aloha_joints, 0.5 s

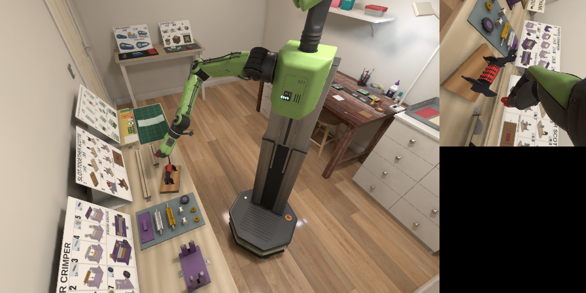R joints -40 70 100 -28 24, 354 -550 154, 12 -65 -75, 92 36 -16, 0, tips 16 41 124, 17 54 126, 6 45 63, -10 43 56. Torso joints 889. Base. Camera 867 105 940, -63 -36 -69, -49 87 0
[-0.702, 1.225, 1.742, -0.497, 0.419, 0.00, 0.016, 0.041, 0.124, 0.017, 0.054, 0.126, 0.006, 0.045, 0.063, -0.010, 0.043, 0.056, 0.889, 0.000, 0.000, 0.000]

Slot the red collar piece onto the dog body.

[-0.614, 1.083, 1.785, -0.278, 0.306, 0.00, 0.019, 0.051, 0.120, 0.018, 0.044, 0.122, 0.006, 0.045, 0.063, -0.010, 0.042, 0.056, 0.889, 0.000, 0.000, 0.000]
